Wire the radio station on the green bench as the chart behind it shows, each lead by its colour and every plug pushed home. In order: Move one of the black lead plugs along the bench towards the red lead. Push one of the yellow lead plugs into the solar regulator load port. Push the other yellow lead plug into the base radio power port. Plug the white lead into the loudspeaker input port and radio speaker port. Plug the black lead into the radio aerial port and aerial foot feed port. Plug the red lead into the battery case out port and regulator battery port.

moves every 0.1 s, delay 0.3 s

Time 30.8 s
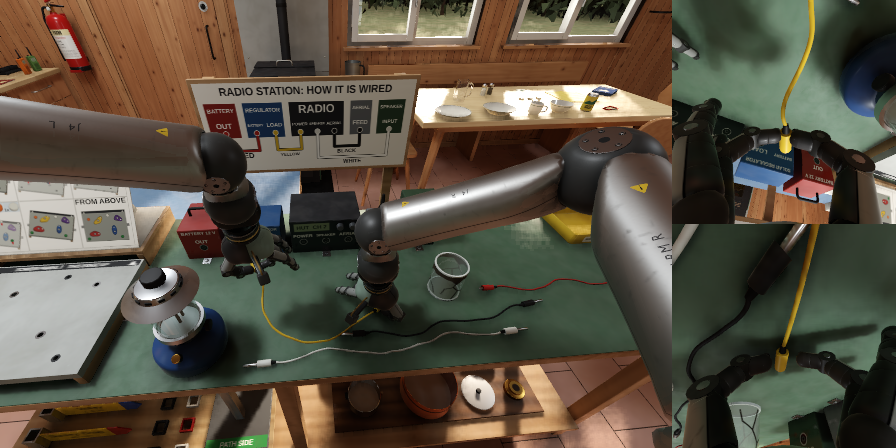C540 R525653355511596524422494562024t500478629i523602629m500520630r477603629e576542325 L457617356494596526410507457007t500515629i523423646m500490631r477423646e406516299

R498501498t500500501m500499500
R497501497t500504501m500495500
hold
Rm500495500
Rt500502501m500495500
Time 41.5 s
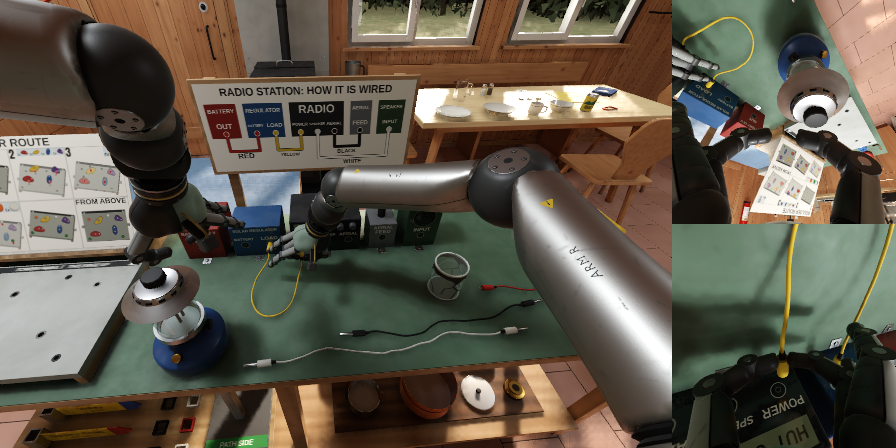C540 R475644388464591520407467483008t500485628i523577645m500510631r477577646e554549328 L434583338473594522436500423024t500522629i523398630m500480630r477400631e402493276

hold
L500499499500499500500
hold
L501500499500500500500
hold
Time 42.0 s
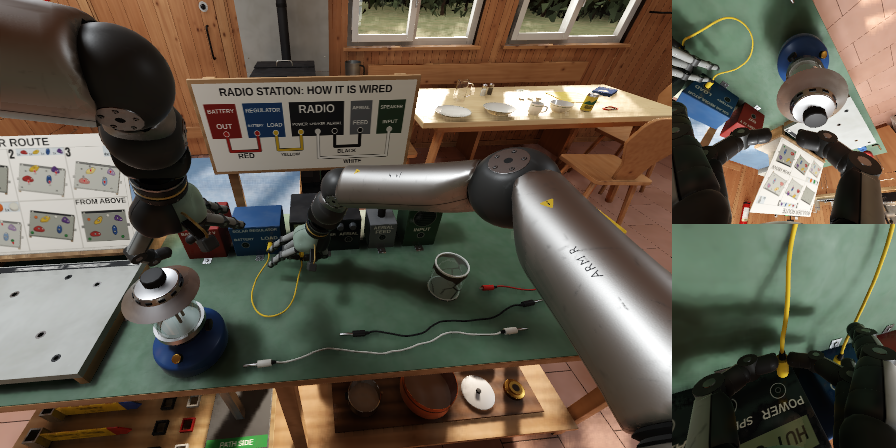C540 R475645388464591520407467483008t500485628i523577645m500510631r477577646e554549328 L434583338473594522436500423024t500522629i523398630m500480630r477400631e402492275

R501499501
R503498506500499500500
R504498510
R504497512
R503497509
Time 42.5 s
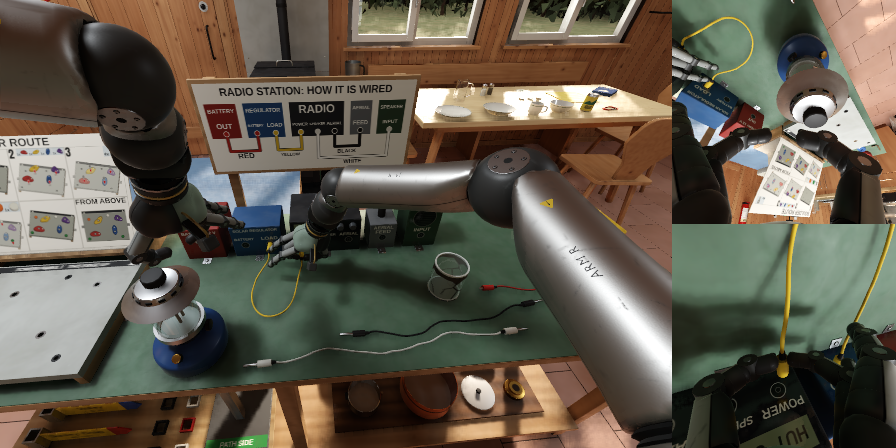C540 R475644389464591520407467483008t500485628i523577645m500510631r477577646e554549328 L434584338473594522437500423024t500522629i523398630m500480630r477400631e402493276

R502498506
R500499504
R500499503
R500499502500499500500
R500499502501497500500
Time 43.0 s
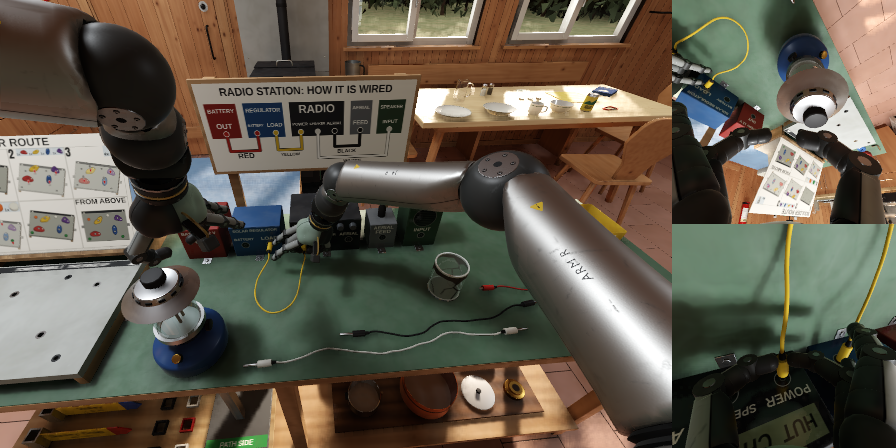C540 R476644394464591520407467482008t500485628i523577645m500510631r477577646e552550328 L434584338473594522437500423024t500522629i523398630m500480630r477400631e402493276

R500498503501497500500
R500498504501497500500t500510494i500501500m500486492r500501499
R499498504501496500500t500511493m500483490
R498497505502496501500t500513492m500481488
R498497507t500514490m500479486
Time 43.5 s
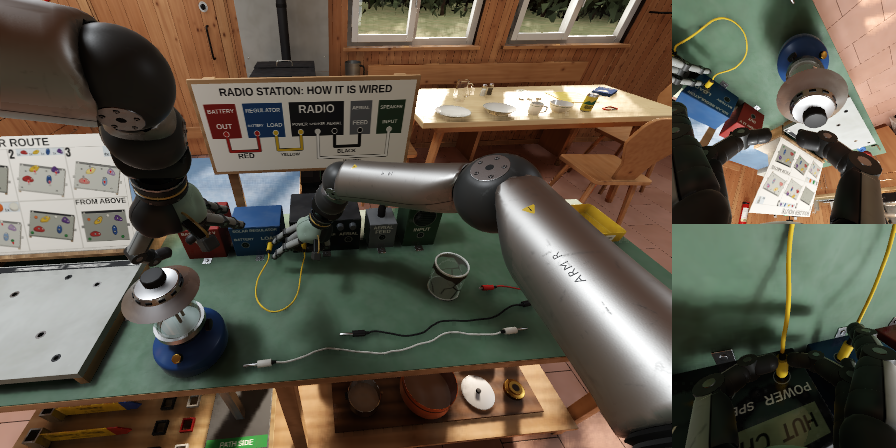C540 R476644396464591519408468479008t500485628i523577645m500510631r477577646e550550328 L434583338473594522437500423024t500522629i523398630m500480630r477400631e402493276

R498497509501499500500t500516489m500477484
R498496509t500516488m500476483
Rm500477484
hold
hold
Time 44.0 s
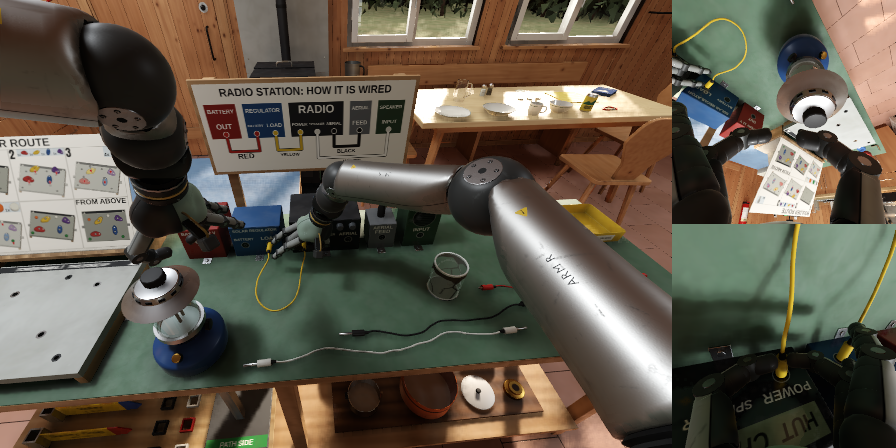C540 R475644398463591518409468475007t500485628i523578645m500510630r477578645e547552328 L434583339473594522437500423024t500522629i523398630m500480630r477400631e402493276

hold
hold
R500497500
R500498496
R500498496
R499498496
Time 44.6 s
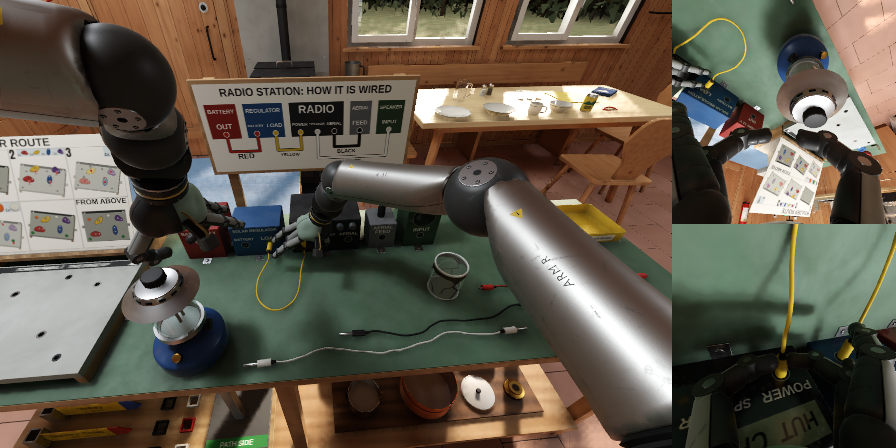C540 R475644398463591518409468475007t500485628i523578645m500510630r477578645e547552328 L434583339473594522437500423024t500522629i523398630m500480630r477400631e402493276

hold
hold
Rt500513491m500482489
Rt500505497m500493497
Rt500499500m500499500
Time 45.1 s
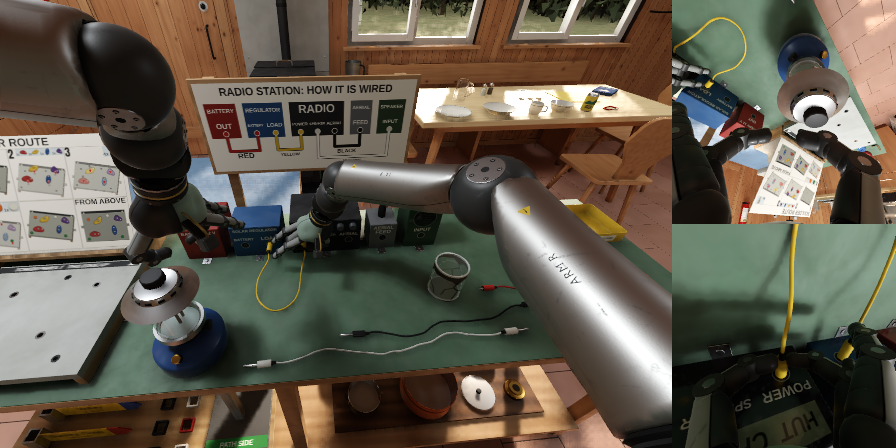C540 R476644397463591519409468475007t500485628i523578645m500510630r477578645e549551327 L434584338473594522437500423024t500522629i523398630m500480630r477400631e402493275

Rm500501500
Rt500499499
Rt500500499m500501499
Rt500498499m500502499
Rt500494500i500508496m500508499r500508496
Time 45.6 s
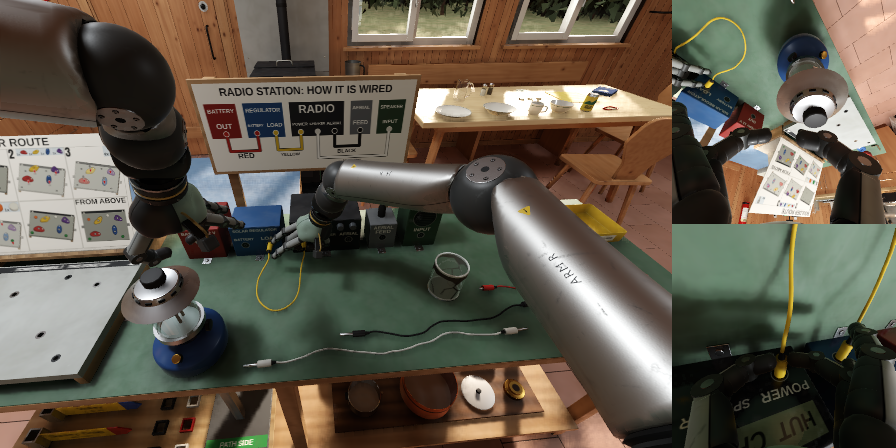C540 R475644397463591519409468474011t500483629i523578645m500511631r477578645e549551328 L434583338473594522437500423024t500522629i523398630m500480630r477400631e402493275

Rt500492500i500514492m500508500r500516491
Rt500495500i500519488r500517490
Rt500499500i500513491r500516489
Ri500511492
Rt500502501i500507494m500501500r500507494
Ri500505496r500504497
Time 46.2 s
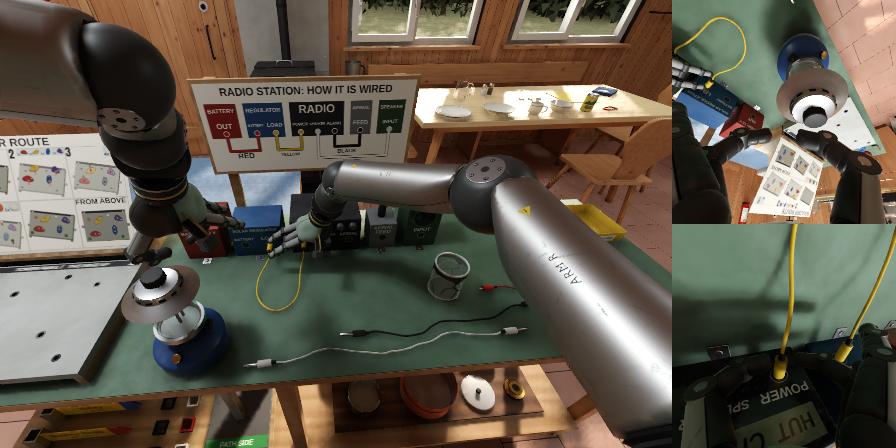C540 R475644397463591519409468474024t500477628i523590639m500518630r477590638e549551328 L434584338473594522437500423024t500522629i523398630m500480630r477400631e402493276

Ri500503497r500503498
hold
R501498498
R502491494
R502482490
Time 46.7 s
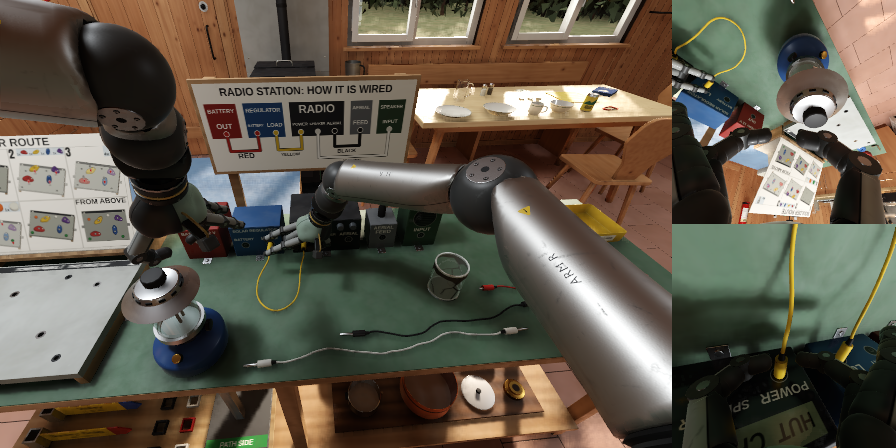C540 R475644397463591519409468474024t500478629i523601630m500520631r477602629e549551328 L434584338473594522437500423024t500522629i523398630m500480630r477400631e402493276

R505473490
R509467489500501500500
R519472485500507498500e520476497
R530479480499514495500e524475495
R537484477499517494500
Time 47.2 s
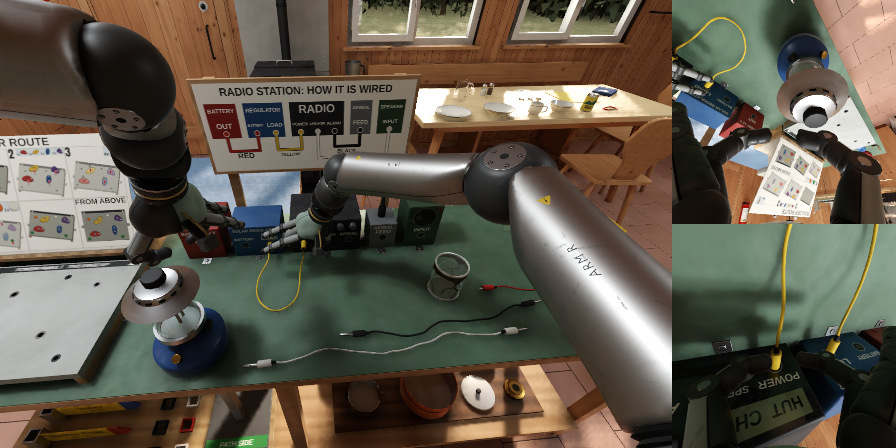C540 R476637394463591519409468474024t500478629i523602629m500520631r477603629e554546327 L434584338473594522437500423024t500522629i523398630m500480630r477400631e402493276

R540485476499517494500
R541486476500517494500
R540486477500517493500
R540486476499517493500e517483491
R540486476499517494500e516482490 L500499499
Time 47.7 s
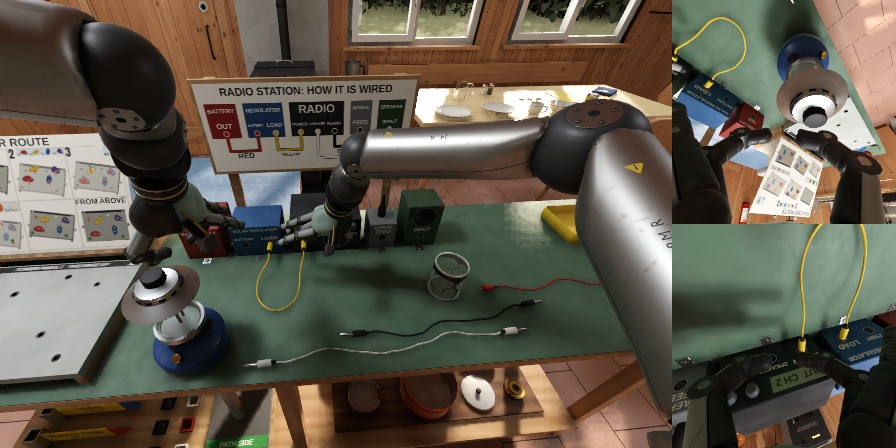C540 R492626384475593526403475497024t500478629i523602629m500520631r477603629e569533325 L434583338473594522437500423024t500522629i523398630m500480630r477400631e402493276

R539487477499517494500
R540486476499517493500
R540486477499517493500
R540486477499517493500e509482489
R538487477499516494500e504475486
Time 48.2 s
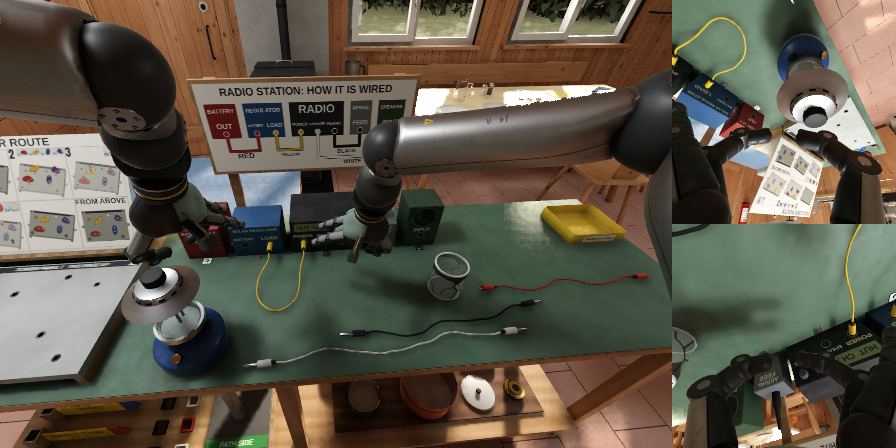C540 R515619371496595531405486529024t500478629i523602629m500520631r477602629e581524319 L434583338473594522437500423024t500522629i523398630m500480630r477400631e402493276

R536487478499516494500e501472484
R529490482499513495500e500481488
R520493488500509496500e501491494
R510497494e500497499
R503499498499501499500
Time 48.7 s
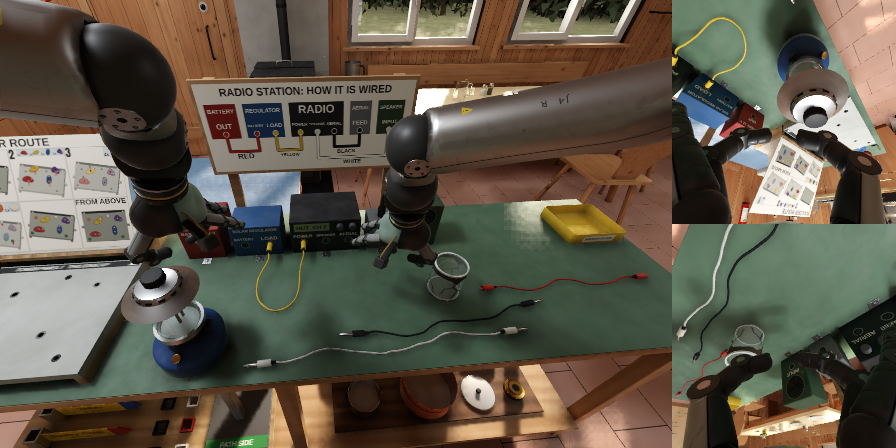C540 R537611359516595528418497557024t500478629i523602629m500520631r477602629e586513312 L434584338473594522437500423024t500522629i523398630m500480630r477400631e402493276

hold
hold
hold
B495494500
B487483500
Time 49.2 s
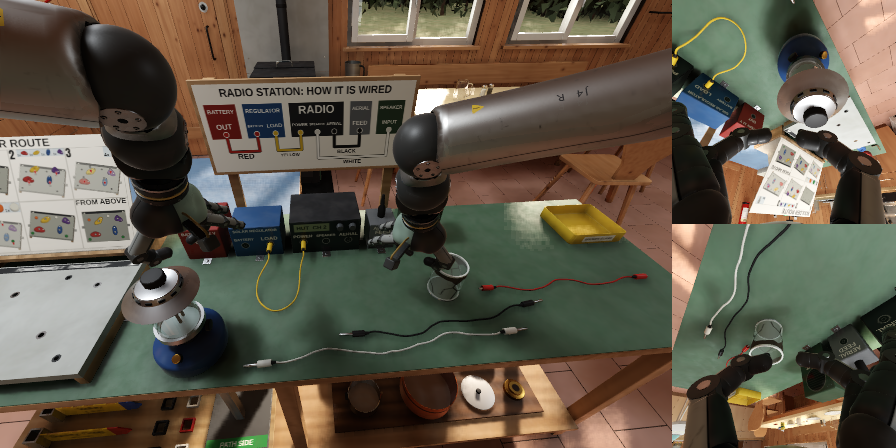C540 R542610356521594526422500563024t500478629i523602629m500520631r477602629e587510310 L434584339473594522437500423024t500522629i523398630m500480630r477400631e402493276

B478471500
B471462499
B466456499
R503499498 B465454500
B466456500
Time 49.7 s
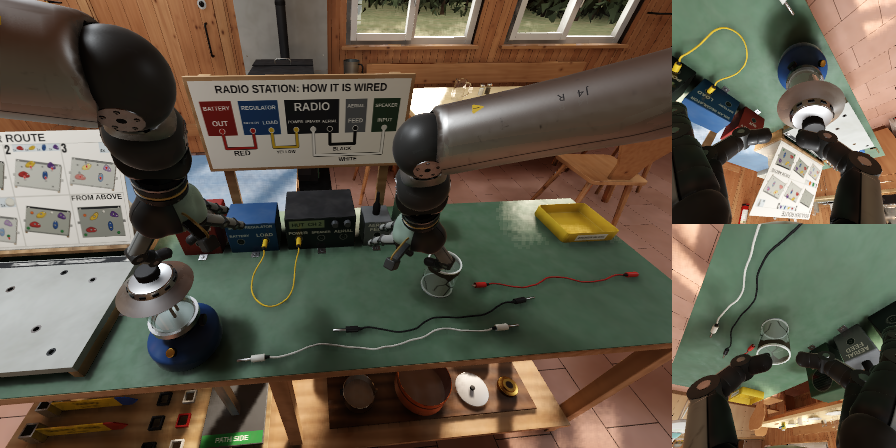C540 R543610356522594526422501563024t500478629i523602629m500520631r477602629e589510308 L435584338474594521437500423024t500522629i523398630m500480630r477400631e404492275

B470462499
B475468499
B484479500
B492490500
hold
